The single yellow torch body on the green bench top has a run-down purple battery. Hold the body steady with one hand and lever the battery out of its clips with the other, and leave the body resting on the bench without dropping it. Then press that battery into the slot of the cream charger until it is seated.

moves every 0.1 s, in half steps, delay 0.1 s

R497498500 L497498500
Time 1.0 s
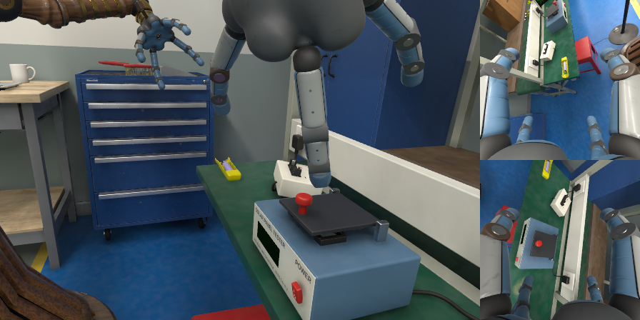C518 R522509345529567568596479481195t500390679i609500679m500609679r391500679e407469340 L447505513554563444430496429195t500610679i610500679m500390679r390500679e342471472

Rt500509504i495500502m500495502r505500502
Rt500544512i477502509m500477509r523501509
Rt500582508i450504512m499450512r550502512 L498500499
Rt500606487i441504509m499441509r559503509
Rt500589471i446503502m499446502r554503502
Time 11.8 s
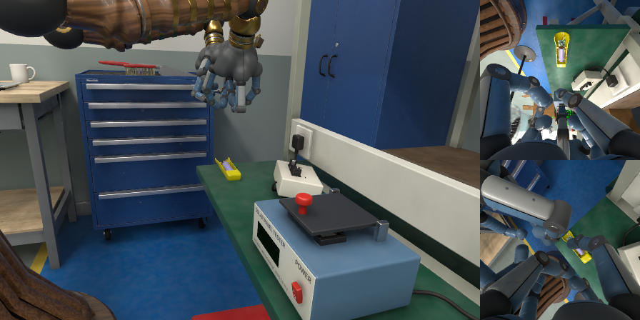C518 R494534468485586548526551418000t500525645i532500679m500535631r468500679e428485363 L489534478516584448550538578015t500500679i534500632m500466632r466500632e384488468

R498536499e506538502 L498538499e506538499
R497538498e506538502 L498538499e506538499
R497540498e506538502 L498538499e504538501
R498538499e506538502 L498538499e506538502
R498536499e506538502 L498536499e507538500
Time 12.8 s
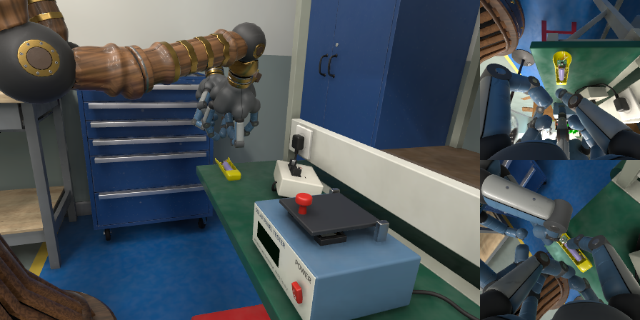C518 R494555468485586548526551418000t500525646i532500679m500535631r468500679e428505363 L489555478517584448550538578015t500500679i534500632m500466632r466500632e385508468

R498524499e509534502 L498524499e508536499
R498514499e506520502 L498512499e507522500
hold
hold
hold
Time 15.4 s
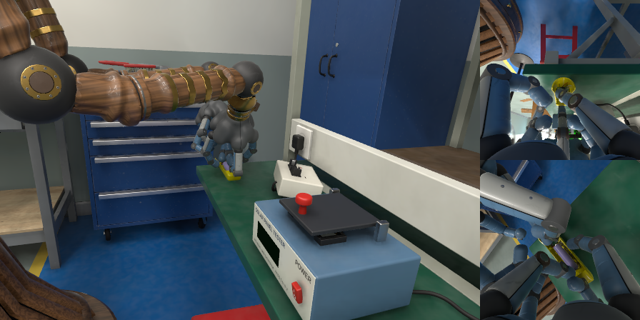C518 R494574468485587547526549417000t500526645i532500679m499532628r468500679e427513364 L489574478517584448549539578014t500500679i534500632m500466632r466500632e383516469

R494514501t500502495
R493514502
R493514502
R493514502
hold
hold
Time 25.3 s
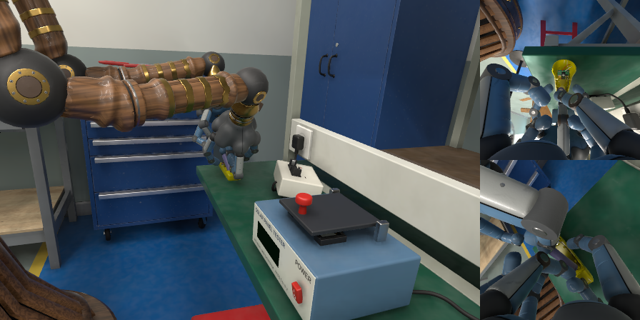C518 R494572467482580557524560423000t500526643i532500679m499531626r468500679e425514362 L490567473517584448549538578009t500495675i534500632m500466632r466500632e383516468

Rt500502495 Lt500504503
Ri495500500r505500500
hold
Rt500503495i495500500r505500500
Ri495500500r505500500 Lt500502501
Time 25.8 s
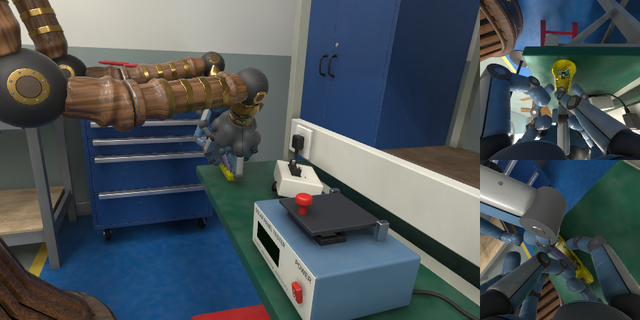C518 R494572467482580557524560423000t500525642i529500679m499531625r471500679e425514362 L490566474517584448549538578011t500497678i534500632m500466632r466500632e384516468

Rt500503496i495500500r505500500 Lt500502501
Rt500502497i494500499r506500500 Lt500503501
Ri493500499r507500499 Lt500503501
Ri492500498r508500498 Lt500503501
Rt500502495i492500497r509500497
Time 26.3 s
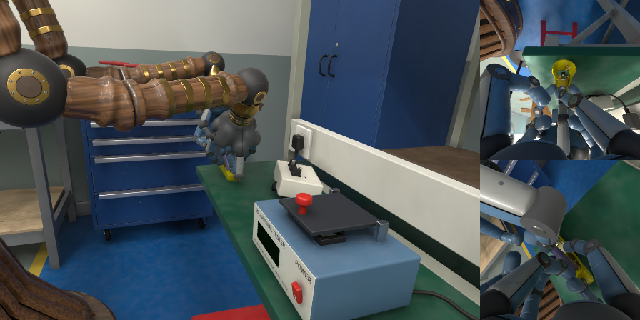C518 R494572467482580557524560423000t500526643i520500679m499531626r479500679e425514362 L490567474517584448549538578015t500501679i534500632m500466632r466500632e384516468

Ri491500497r509501496
R494512501i491500496
Rt500503495
Ri493501497
Rt500503496r507501497 L500502500
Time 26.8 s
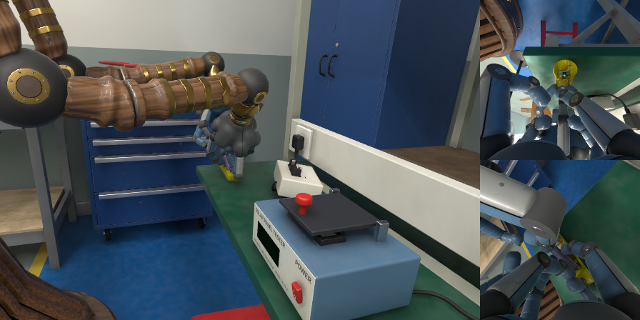C518 R494572467482580557524560424000t500526642i516499678m500530625r480500679e425514362 L490567474517584448549538578014t500500678i534500632m500466632r466500632e383516468

Rt500502497i494501497 L497502515
L490494530
L482480541t500499500
R496510499512500504500 L475472544507498498500
R495506496518500506500 L472468541518492493500
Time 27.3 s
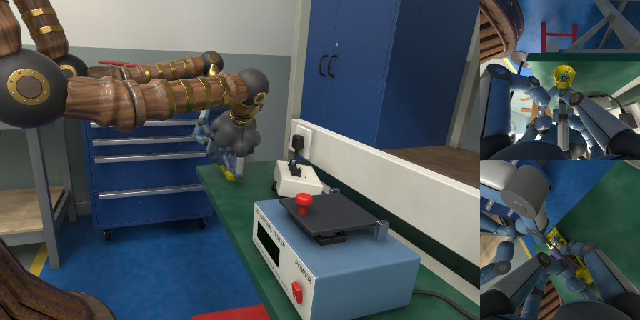C518 R494572467482580557524560424000t500526643i514499677m500530625r480499679e425514362 L488565479517584448549539578016t500502679i534500632m500466632r466500632e384516469

R495502494524500508500t500502495 L467468541526488489500
R495502494526500509500 L464468538527486487500
R495500496521498508500 L461468536527486487500
R494494501t500503496 L458470536528488489500
R495486504509500504500t500503497i495499497 L454472538530488487500
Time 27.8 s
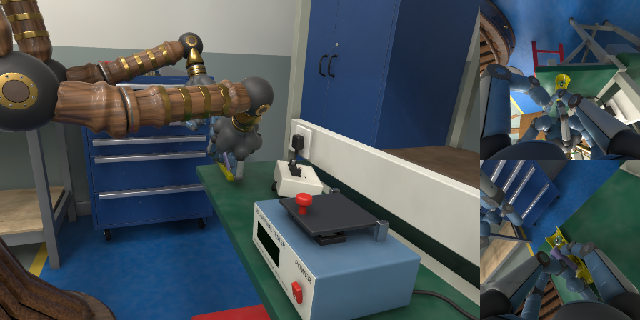C518 R494570466478570568521571433000t500525643i514501677m500530626r481501679e423515360 L478556493531591473542512590015t500500679i534500632m500466632r466500632e363520470

R494478505 L450470538528486486500
R495470504 L448468536528486486500
R495466504 L447468535530486487500
R496468502 L448470534528486489500
R499474502 L451472533527488487500
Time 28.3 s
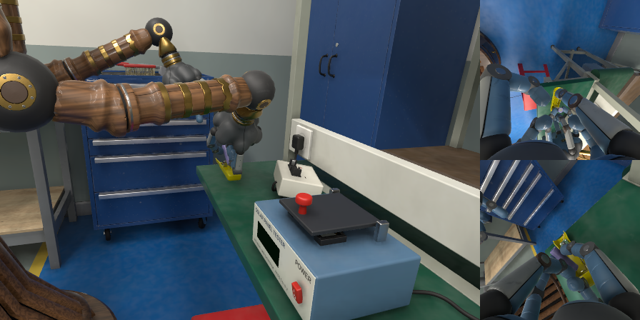C518 R493564468477568570520574435000t500525644i514500677m500532628r481501679e423515360 L467548503543590500531485594015t500500679i534500632m500466632r466500632e344521471

R499484502 L457476528523490489500
L466482522518492493500
L478488513512494494500
hold
hold
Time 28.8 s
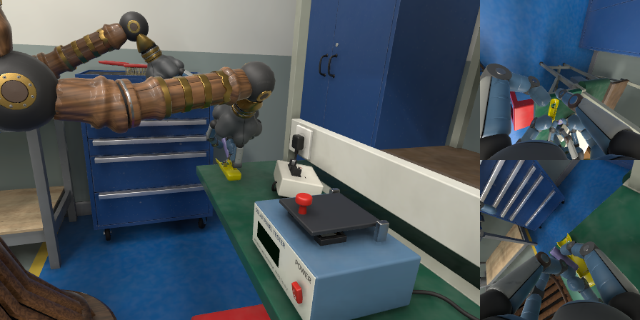C518 R493560468477567570520574436000t500526644i514500677m500533628r481501679e423515360 L457542511550584520520466592015t500500679i534500632m500466632r466500632e327519472

hold
hold
R500486497498496496500 L498498499
R502474494497492490500
R506472492495482479500
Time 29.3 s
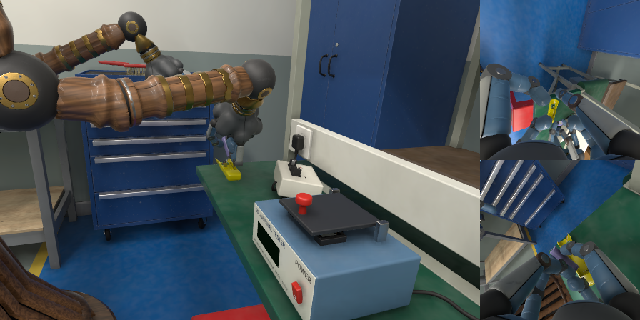C518 R494558468477568569523573435000t500526644i514500677m500533628r481501679e423515360 L457542511550584521520465592015t500500679i534500632m500466632r466500632e326518472

R509476492494470471500
R513474490491462466500
R516474485489458462500
R520476480487454463500
R524478478488452466500e553476499
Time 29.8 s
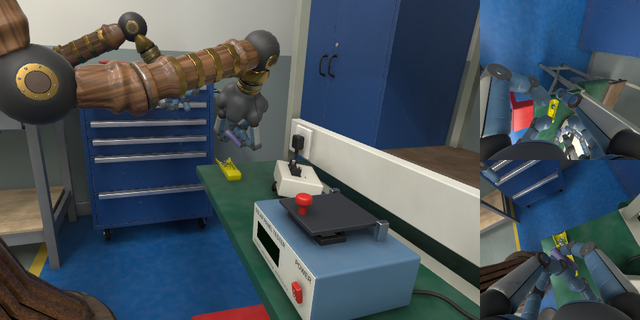C518 R497552465480580556563555445000t500525645i514500677m500533629r481501679e430512361 L457542512550584521520465592015t500500679i534500632m500466632r466500632e327518472

R527480477487452468500e555474496
R529482474488450469500
R531484471487448470500
R533486469485448474500
R533488469485448477500
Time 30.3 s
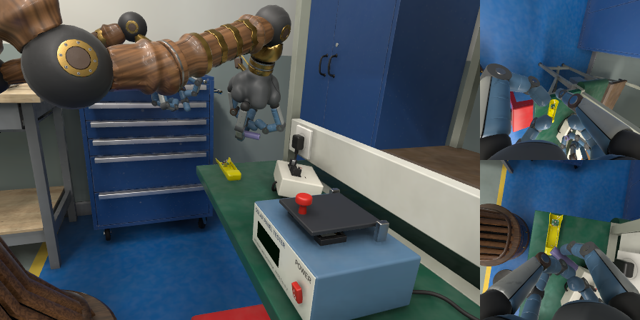C518 R506548457483592537594525479000t500525644i514500677m500533629r481501679e443506360 L457542511550584521520465592015t500500679i534500632m500466632r466500632e326519472

R535490469485446479500
R537492467484446481500
R537494467483446483500
R537496467483444485500e554456498
R538496469484444488500
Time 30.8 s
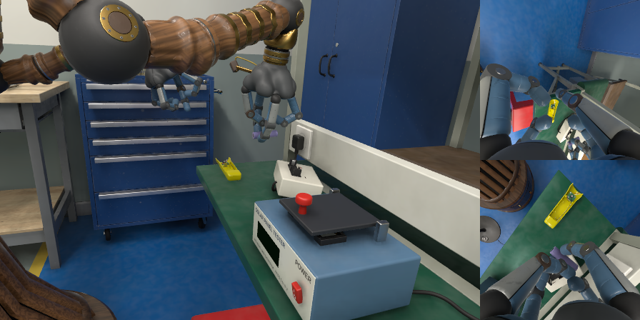C518 R516547448488598515596508528000t500525644i514500677m500533629r481501679e456497360 L457542511550584521520465592015t500500679i534500632m500466632r466500632e326518472

R538498469483444490500
R534502471482442491500
R535504473482442494500
R533504475481444499500
R529506477480444500500
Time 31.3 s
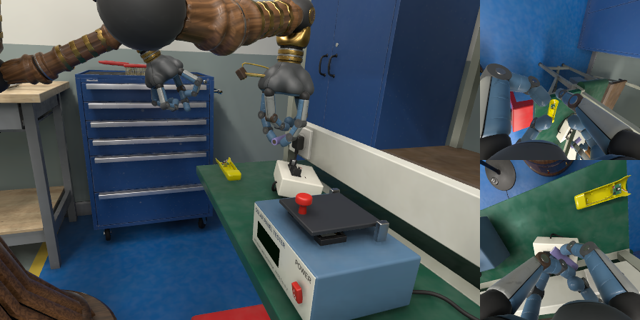C518 R527548439493599493567510574000t500525644i514500677m500533629r481501679e468486360 L457542511550584521520465592015t500500679i534500632m500466632r466500632e326518472

R528508479480444500500
R526508482480446503500e531458528
R523508485481450506500e529458531
R518508489482456507500
R513510492485464507500
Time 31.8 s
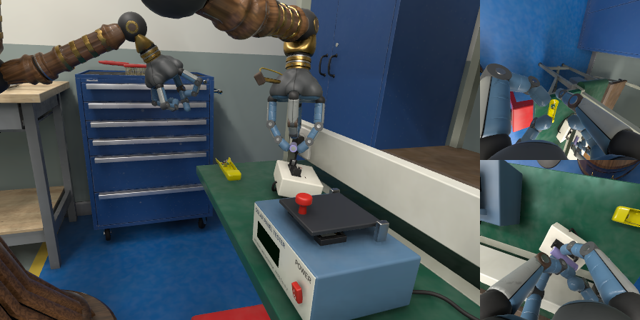C518 R535551433498595470518530594000t500525645i514500677m500533629r481501679e478473368 L457542511550584521520465592015t500500679i534500632m500466632r466500632e326519472

R514514495490478503500
R514518495496490502500
R508512496500496500500
hold
hold
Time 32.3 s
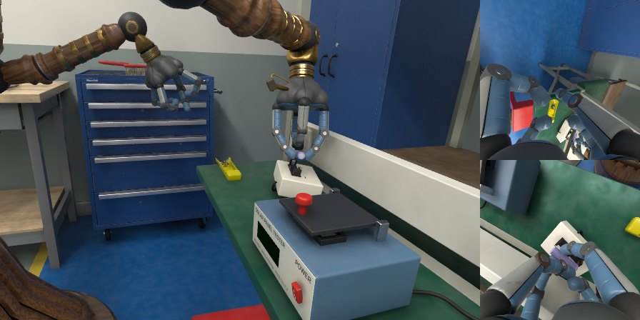C518 R539554432500594465506534594000t500525644i514500677m500533629r481501679e478471372 L457542512550584521520465592015t500500679i534500632m500466632r466500632e326519472

hold
hold
hold
R497502498
R496508499
R496514499
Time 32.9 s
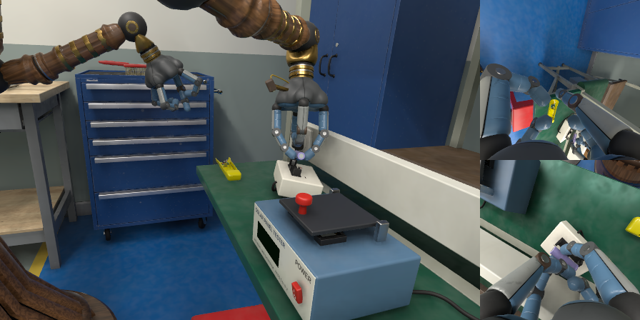C518 R538555432500594466506534594000t500525645i514500677m500533629r481501679e478472372 L457542511550584521520465592015t500500679i534500632m500466632r466500632e326519472

R494516501503498500500
R496516499
R497514498503500500500
R496508505506502499500
R498502509508502499500
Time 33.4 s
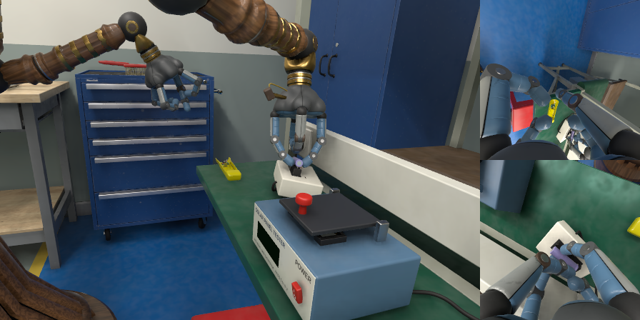C518 R538559433500595467506532594000t500525645i514500677m500533629r481501679e477473372 L457542511550584521520465592015t500500679i534500632m500466632r466500632e326519472

R498498506
R498498503503500500500
R498502499510500500500
R496508495517502500500
R496510492520504500500
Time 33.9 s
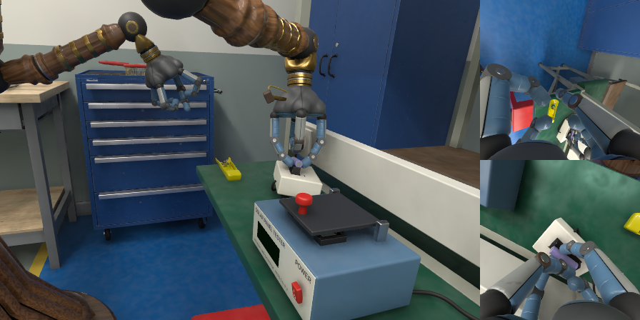C518 R538560434500597475507525596000t500525645i514498677m500533629r481499679e476475370 L457542512550584521520465592015t500500679i534500632m500466632r466500632e326519472

R496510495520504500500
R497508498513502500500
hold
Ri496503498
Rt500502495
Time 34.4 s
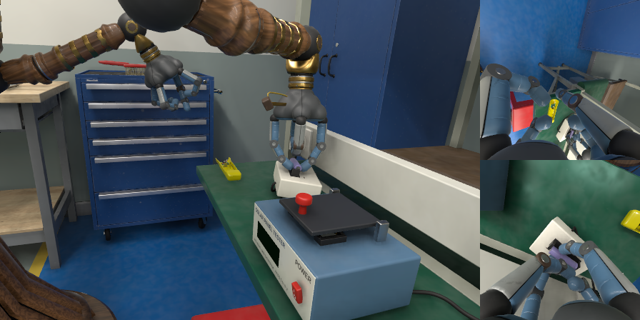C518 R537562433500599486509514599000t500525645i514497676m500533629r481499679e474480361 L457542511550584521520465592015t500500679i534500632m500466632r466500632e326519472

Rt500502496i497504499
Rt500502495
R498498499t500503495
Rt500503494
Rt500503495r507501497
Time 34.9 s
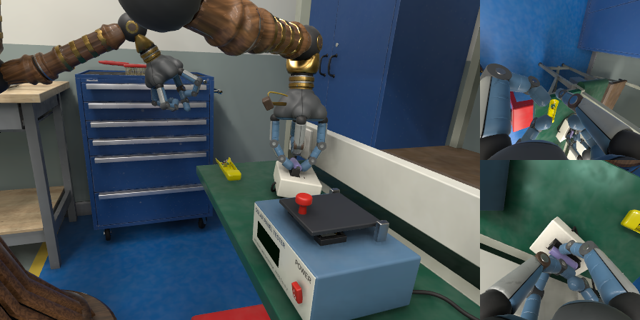C518 R537562433500599486509514599000t500525644i514497677m500533629r481499679e474480361 L457542511550584521520465592015t500500679i534500632m500466632r466500632e326519472

hold
hold
Ri503500500m500499500r498501499
Ri505500500m500501500r495502500
Rt500502495i505500500m500500501r495502500
Ri505501500m500500501r496501500
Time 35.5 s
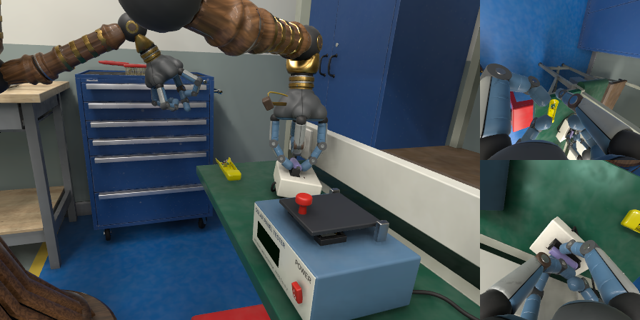C518 R537562433500599486509514599000t500525644i517497676m500533628r478501679e474480361 L457542511550584521520465592015t500500679i534500632m500466632r466500632e326519472

Rt500502495i505501500r500500499
Rt500503495i505501500r501499500
Ri503501501r502499500
Rt500503496i501502502
Ri499502501
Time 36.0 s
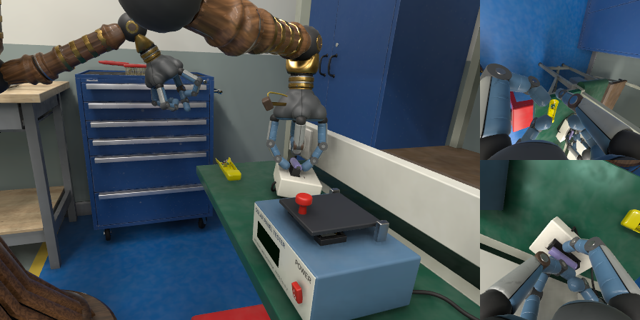C518 R537562433500599486509514599000t500525643i523498677m500533627r477500679e474480361 L457542511550584521520465592015t500500679i534500632m500466632r466500632e326519472

Ri499501501
Rt500502495
hold
R498496499
R499488502t500503494
R500478503t500503495
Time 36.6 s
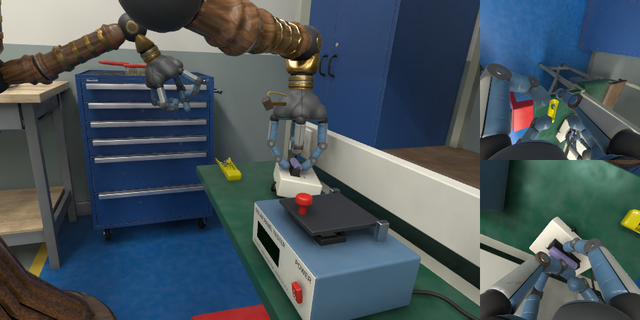C518 R537562433500599486509514599000t500525643i523500678m500533627r478500679e474480361 L457542511550584521520465592015t500500679i534500632m500466632r466500632e326519472

R498476509t500503496
R498480513t500503497
R498488509
hold
Rt500502496
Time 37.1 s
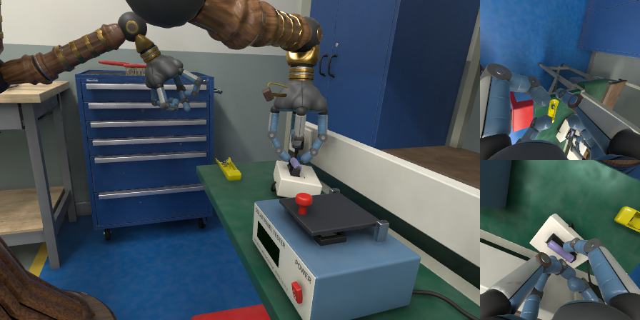C518 R537557436500599486509514599000t500526643i523500678m500533627r478500679e475478362 L457542512550584521520465592015t500500679i534500632m500466632r466500632e326519472

hold
Ri495500500r505500500
Rt500502495
Ri495500500r505500500
Ri495500500r505500500
Rt500503496i495500500r505500499
Rt500503497i495500499r505500499
